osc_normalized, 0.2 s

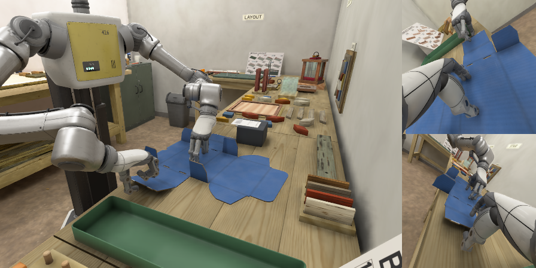R 596 -227 26, 7 29 -96, 20 93 30, 27, tips 15 20 122, 17 81 124, 7 47 80, -11 43 72. L 620 10 18, 1 -1 -100, -31 95 -1, 78, tips 11 -4 134, 25 -97 135, 7 -100 135, -11 -44 64. Base. Camera 1046 -610 407, -52 77 -37, 83 56 0

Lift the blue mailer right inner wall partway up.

[0.001, 0.010, -0.053, 0.000, 0.000, 0.000, 0.47, 0.000, 0.000, 0.000, 0.000, 0.000, 0.000, 0.000, 0.000, 0.000, 0.000, 0.000, 0.000, 0.000, 0.000, 0.000, 0.000, 0.000, 0.000, -0.48, 0.000, 0.007, 0.000, 0.000, 0.000, 0.000, 0.000, 0.000, 0.000, 0.000, 0.001, 0.014, 0.000, 0.000, 0.000]
